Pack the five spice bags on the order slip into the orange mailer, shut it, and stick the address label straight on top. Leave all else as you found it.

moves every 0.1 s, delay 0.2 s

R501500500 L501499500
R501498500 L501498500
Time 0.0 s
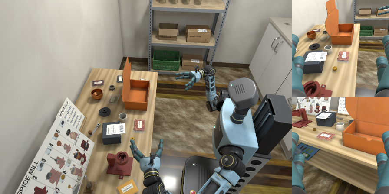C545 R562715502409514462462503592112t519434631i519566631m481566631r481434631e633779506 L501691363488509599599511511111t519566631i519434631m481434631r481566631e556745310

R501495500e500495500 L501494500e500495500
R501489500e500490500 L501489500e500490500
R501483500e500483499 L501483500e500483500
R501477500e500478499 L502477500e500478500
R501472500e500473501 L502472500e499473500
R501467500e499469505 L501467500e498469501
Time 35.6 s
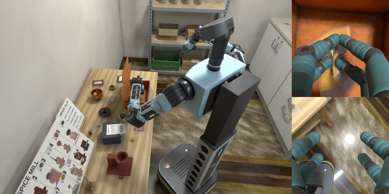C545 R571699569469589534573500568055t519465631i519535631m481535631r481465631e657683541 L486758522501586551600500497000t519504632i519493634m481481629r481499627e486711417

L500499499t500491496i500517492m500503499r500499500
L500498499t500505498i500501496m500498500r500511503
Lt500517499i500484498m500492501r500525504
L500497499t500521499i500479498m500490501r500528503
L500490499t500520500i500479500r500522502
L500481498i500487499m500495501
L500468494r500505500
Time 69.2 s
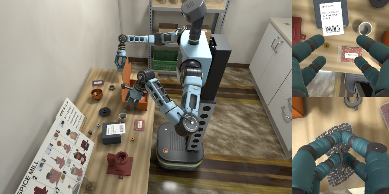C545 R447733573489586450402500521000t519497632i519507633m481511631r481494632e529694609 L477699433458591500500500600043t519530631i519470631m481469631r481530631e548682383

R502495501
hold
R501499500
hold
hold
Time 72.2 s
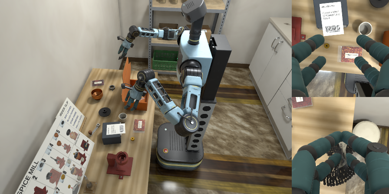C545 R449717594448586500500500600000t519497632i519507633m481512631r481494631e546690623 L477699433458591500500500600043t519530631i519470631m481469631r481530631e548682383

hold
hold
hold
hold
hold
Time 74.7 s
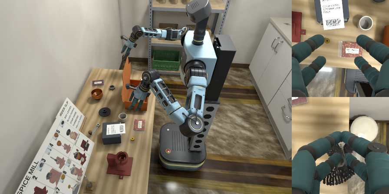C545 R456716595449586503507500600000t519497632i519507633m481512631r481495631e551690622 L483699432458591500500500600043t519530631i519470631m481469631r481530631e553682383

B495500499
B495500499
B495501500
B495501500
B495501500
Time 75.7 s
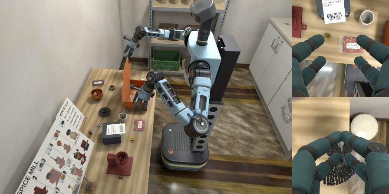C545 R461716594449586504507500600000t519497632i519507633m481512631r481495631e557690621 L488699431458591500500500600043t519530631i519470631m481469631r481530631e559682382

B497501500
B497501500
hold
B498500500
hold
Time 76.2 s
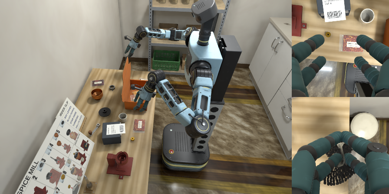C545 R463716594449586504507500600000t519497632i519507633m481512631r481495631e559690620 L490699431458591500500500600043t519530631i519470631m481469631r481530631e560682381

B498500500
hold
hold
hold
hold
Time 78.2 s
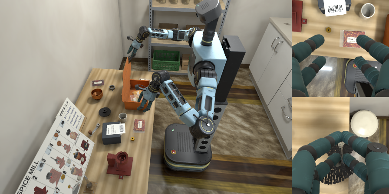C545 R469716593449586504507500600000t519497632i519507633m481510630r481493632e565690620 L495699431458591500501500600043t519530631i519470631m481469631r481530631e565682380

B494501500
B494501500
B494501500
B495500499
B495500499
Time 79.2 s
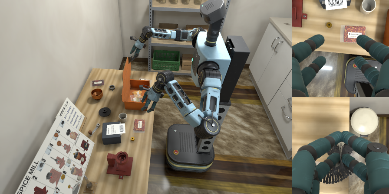C545 R474716593449586504508500600000t519497632i519507633m481509630r481492633e570690619 L500699430458591500501500600043t519530631i519470631m481469631r481530631e571682380

B496500500
B496500500
Rm500489496 B497500499
B497500500
B497501500
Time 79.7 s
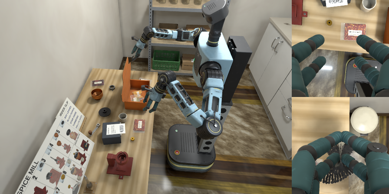C545 R477716592449586504508500600000t519497632i519507633m481508629r481492633e573690618 L503699430458591500501500600043t519530631i519470631m481469631r481530631e573682379

B497501500
hold
B499500500
B499500500
hold
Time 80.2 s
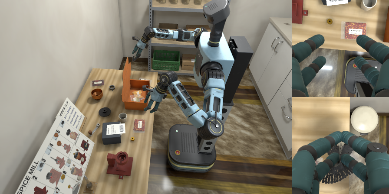C545 R478716592448586504508500600000t519497632i519507633m481508629r481491633e574690618 L504699429458591501501500600043t519530631i519470631m481469631r481530631e574682379

hold
B499500500
B498500500
B497500500
B497500500
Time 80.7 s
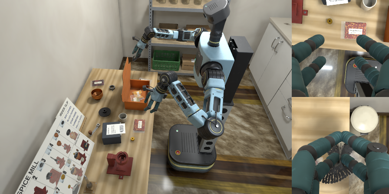C545 R478716592449586504508500600000t519497632i519507633m481508629r481491633e575690618 L504699429458591500501500600043t519530631i519470631m481469631r481530631e575682379

B496500499
B496500499
B495501500
B495501500
B495501500
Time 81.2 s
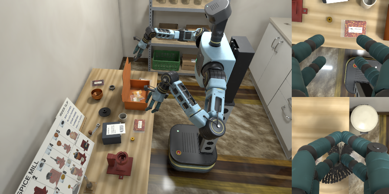C545 R481716592449586504508500600000t519497632i519507633m481507629r481491633e577690618 L506699429458591501501500600043t519530631i519470631m481469631r481530631e576682379

B495500500
B496500500
B496500499
B497500499
B498500500
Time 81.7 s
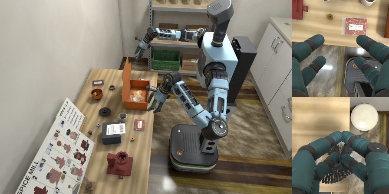C545 R483716591449586504508500600000t519497632i519507633m481507629r481491633e579690617 L509699429458591501501500600043t519530631i519470631m481469631r481530631e579682378

hold
hold
hold
hold
hold
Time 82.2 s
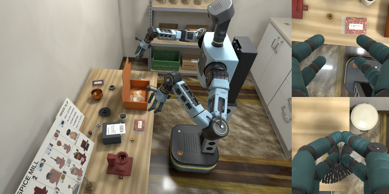C545 R484716591449586504508500600000t519497632i519507633m481507629r481491633e580690617 L509699429458591501501500600043t519530631i519470631m481469631r481530631e580682378

hold
hold
R504500494500498500500 L500503500500503500500t500504500i500496500m500497500r500503500
R508500487500495500500 L498507501500507500500
R514499476500491500500 L495513503500513501500i500497500
R519499466500487500500r500518491 L493517504501518501500
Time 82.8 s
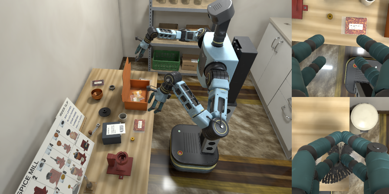C545 R484716591449586504508500600000t519497632i519507633m481507629r481491633e580690617 L509699429458591501502500600044t519530631i519470631m481469631r481531631e580682378

R521500454499482501500 L492520504501521501500
R522502445499478501500 L492521504501523501500
R518504438499476501500 L491522504500523501500
R513505435499475500500 L491521504500523501500
R505507434499475500500 L491521505501523501500
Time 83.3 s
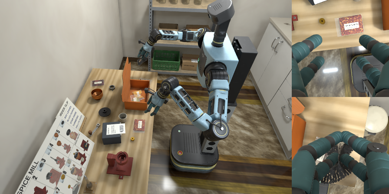C545 R491716577448585494489500599000t519497632i519507633m481507629r481491633e582691618 L506706430459590512526499597050t519534631i519467631m481467631r481533631e582688380

R499509433499475500500 L491521505501523501500
R493511433499475501500 L491521505501523501500
R488512432499475501500e465513467 L491521504501523501500
R484512433499475501500 L491520504501523501500
R482513433499475501500 L491520505501523501500
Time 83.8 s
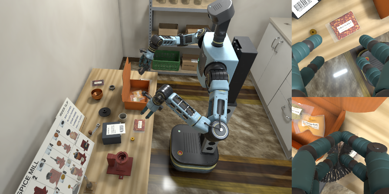C545 R493720549453585476455501589000t519497632i519507633m481507629r481491633e574698609 L502715433464590525556499583050t519534631i519467631m481467631r481533631e583690381

R481513433499475501500 L491520505501523502500
R481513433499475501500 L491521505501524501500
R482514434499476501500 L491521505501524501500
R483516439500478502500 L491521506501524501500
R486523450499482502500 L491521506500523501500
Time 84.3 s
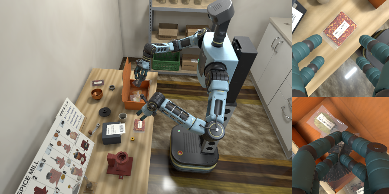C545 R486725521464585461427501568000t519497632i519507633m481506629r481491633e559701593 L498723435474589536580499561050t519534631i519467631m481467631r481533631e580692382

R490532463499487501500 L491521506500523501500
R495543479499492501500 L491520507500522501500
R498551491 L491519507501521501500
R500549498 L493516506500518501500
R501543501e506509494 L495513505500514501500
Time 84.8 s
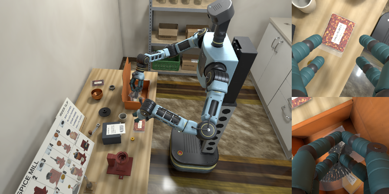C545 R480736501474584453413500549000t519497632i519507633m481506629r481490633e552702577 L494732437486589544595499531050t519534631i519467631m481467631r481533631e573696387

R501533502
R501525502 L499503502500504501500
R501516502
hold
hold
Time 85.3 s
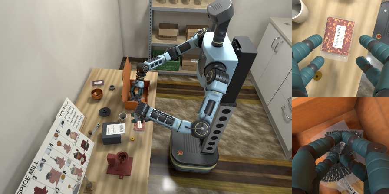C545 R480752500474584452412500548000t519497632i519507633m481506629r481490633e554706575 L492738438494588546599500513050t519534631i519467631m481467631r481533631e568699390

hold
hold
hold
hold
hold
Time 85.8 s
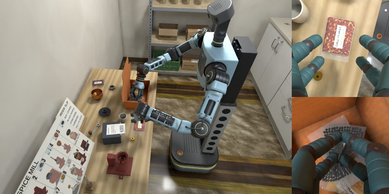C545 R480755501474584452412500548000t519497632i519507633m481506629r481490633e555707574 L491738438494588546599500513050t519534631i519467631m481467631r481533631e568699391

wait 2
R501498500t500506496i500487493m500496498r500513493
Rt500491499i500504497m500509501r500498497
R501496500t500480500i500519499m500521503r500483498
R501491501t500477499i500523499m500523502r500478498
R502483502t500481500
R504471506m500509500
R507461511r500496500
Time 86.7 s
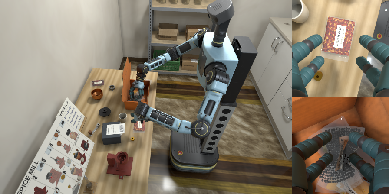C545 R480753501474584452412500548030t519477631i519523632m481524631r481476631e555706574 L491738438494588546599500513050t519534631i519467631m481467631r481533631e568699391

R511457519500503500500
R514459527500507499500
R516469535501513499500
R518479540501518498500
R518489542501522498500
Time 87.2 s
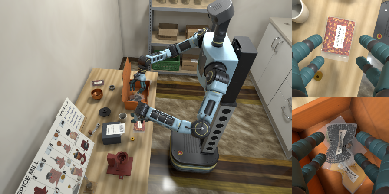C545 R483738507472584454415500552044t519470631i519530631m481530631r481470631e555704581 L491738438494588546599500513050t519534631i519467631m481467631r481533631e568699391

R519495541501523498500e522501530
R518498540501524498500
R517500540501524498500
R517500539501524498500
R517500540501524499500
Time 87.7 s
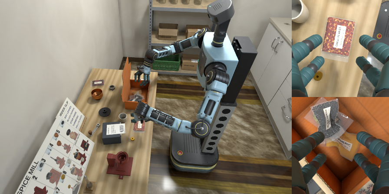C545 R490734523461585465434501575044t519470631i519530631m481530631r481470631e563705594 L491738438494588546599500513050t519534631i519467631m481467631r481533631e568699391

R517501539501524499500
R517501540501524499500
R517502539501524498500
R517502539501524498500
R516503539501523498500e519494516
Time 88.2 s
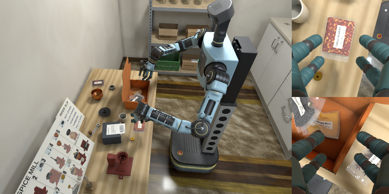C545 R496735540453586480463501593044t519470631i519530631m481530631r481470631e573705603 L492738438494588546599500513050t519534631i519467631m481467631r481533631e568699391

R516504539501523498500e519493516
R515505538501522498500
R515505534501521499500
R512504527501517499500
R509503520501513499500
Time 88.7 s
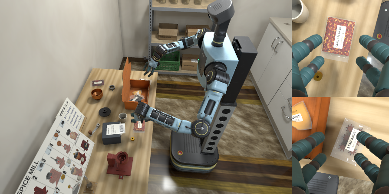C545 R502736556452588497494501600044t519470631i519530631m481530631r481470631e582703609 L491738438494588546599500513050t519534631i519467631m481467631r481533631e568699391

R505502512
R503501506
hold
hold
hold
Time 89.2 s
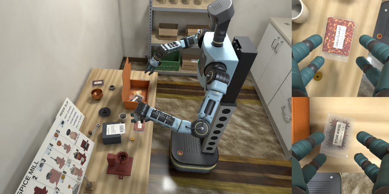C545 R504738563453588504509500600044t519470631i519530631m481530631r481470631e586702612 L491738438494588546599500513050t519534631i519467631m481467631r481533631e568699391

R497507499t500497500i500502500m500503500r500498500
R493515499
R486528497i500502500
R481538496
R479544496
R479543497e491513484
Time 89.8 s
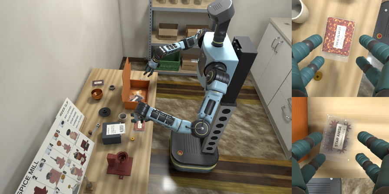C545 R501743562453588504509500600048t519468631i519532631m481532631r481468631e585704610 L492738438494589546599500513050t519534631i519467631m481467631r481533631e568699391

R484536498
R489527499
R495516500
hold
hold
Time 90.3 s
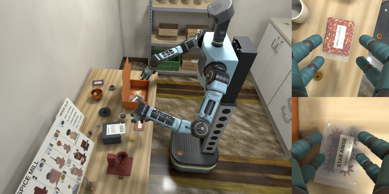C545 R494758561453588504509500600048t519468631i519532631m481532631r481468631e582709604 L491738438494589546599500513050t519534631i519467631m481467631r481533631e568699391

hold
hold
Rt500505500i500495500m500495500r500505500
hold
Rt500505500i500495500
Rt500506500i500495500m500495500r500505500
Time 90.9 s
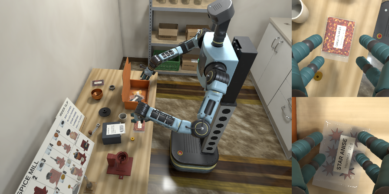C545 R494760561453588504509500600045t519470631i519530631m481531631r481469631e582709604 L491738438494588546599500513050t519534631i519467631m481467631r481533631e568699391

Rt500506500i500495500m500495500r500505500
Rt500506500i500495500m500495500r500505500
Rt500506500i500495500m500495500r500505500
Rt500506500i500495500m500495500r500505500
Rt500506500i500495500m500495500r500505500
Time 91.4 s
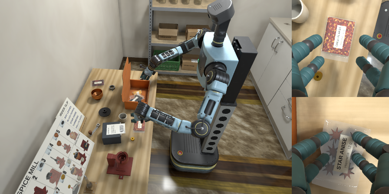C545 R494760561453588504509500600029t519478631i519523631m481525631r481475631e582709604 L491738438494588546599500513050t519534631i519467631m481467631r481533631e568699391

Rt500506500i500495500m500495500r500505500
Rt500506500i500495500m500494500r500505500
Rt500506500i500495500m500494500r500506500
Rt500506500i500495500m500494500r500506500
Rt500506500i500495500m500494500r500506500
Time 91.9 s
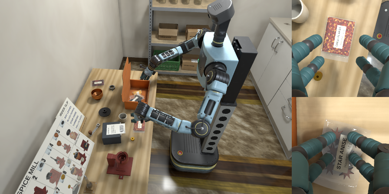C545 R494760561453588504509500600013t519487631i519517631m481520632r481480631e582709604 L492738438494588546599500513050t519534631i519467631m481467631r481533631e568699391

Rt500506500i500495500m500493499r500507499
Rt500506500i500495500m500493499r500507499
Rt500506500i500495500m500492499r500507499
Ri500495500r500507499
Rt500504499i500494499m500493499r500507499
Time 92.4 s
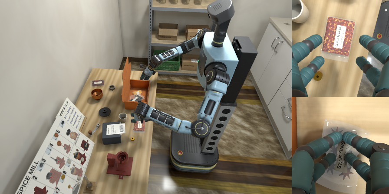C545 R494759561453588504509500600000t519496632i519510631m481515632r481486632e582709604 L492738438494588546599500513050t519534631i519467631m481467631r481533631e568699391

R500499501t500503499i500493499m500493499r500507499
Ri500492499m500492499r500507499
Ri500492499r500507499
R501500500i500491498m500492499r500507499
Rm500492499r500508499
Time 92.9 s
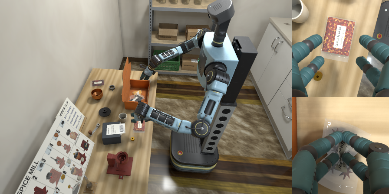C545 R494759561453588504509500600000t519496633i519509633m481509632r481490632e582709604 L492738438494588546599500513050t519534631i519467631m481467631r481533631e568699391

Ri500494497m500493498r500505498
Rt500508497i500488495m500491496r500510496
Rt500511495i500483492m500486493r500515493
Rt500513493i500480490m500483491r500518491
R501500500
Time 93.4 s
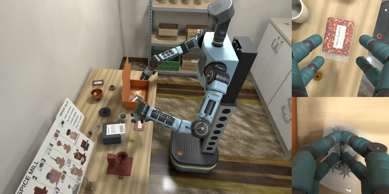C545 R494759561453588504509500600000t519496633i519508633m481508633r481491633e582709604 L492738438494588546599500513050t519534631i519467631m481467631r481533631e568699391

R501494501
R501487501t500512494
R502474501
R505463500
R510453499 L502499500
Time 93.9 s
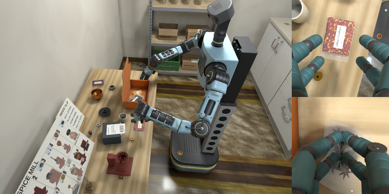C545 R494757561453588504509500600000t519497632i519507633m481508633r481491633e582709604 L491738438494588546599500513050t519534631i519467631m481467631r481533631e568699391

R515448498e496486511
R517449499
R516454499
R513464499
R510474499
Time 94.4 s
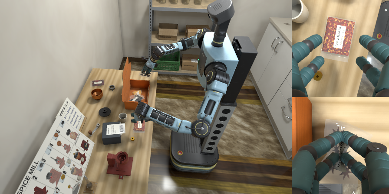C545 R498738561453588504509500600000t519497632i519507633m481507632r481491633e581705608 L492737438494588546599500513050t519534631i519467631m481467631r481533631e568699391

R506485500
hold
hold
hold
hold
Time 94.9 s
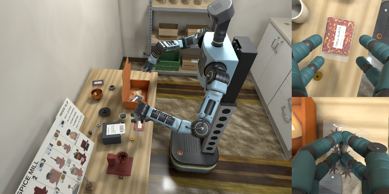C545 R501730560453588504509500600000t519497632i519507633m481507632r481491633e580702609 L492737438494588546599500513050t519534631i519467631m481467631r481533631e568699391

hold
hold
hold
hold
hold
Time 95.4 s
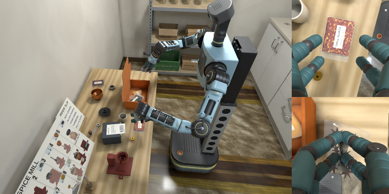C545 R501730560453588504509500600000t519497632i519507633m481507632r481491633e580702609 L492737438494588546599500513050t519534631i519467631m481467631r481533631e568699391

hold
hold
hold
hold
hold
